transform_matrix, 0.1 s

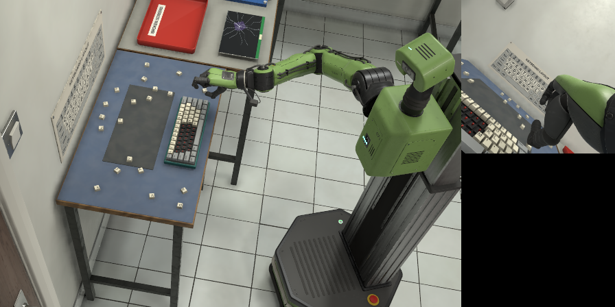R 546 -407 133, 59 -28 -76, 76 -15 64, 21, tips 16 22 106, 17 71 107, 6 44 74, -10 40 66. Base. Camera 907 873 1517, -23 -57 -79, -96 24 10
matrix: 0.288 0.755 0.588 0.546 0.950 -0.147 -0.276 -0.407 -0.122 0.639 -0.760 0.133; gripper: 0.021; thumb: 0.016 0.022 0.106; index: 0.017 0.071 0.107; middle: 0.006 0.044 0.074; ring: -0.010 0.040 0.066
base: 0.000 0.000 0.000

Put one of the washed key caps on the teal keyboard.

matrix: 0.228 0.796 0.560 0.536 0.967 -0.120 -0.223 -0.426 -0.111 0.593 -0.798 0.107; index: 0.016 0.071 0.107; middle: 0.006 0.044 0.075
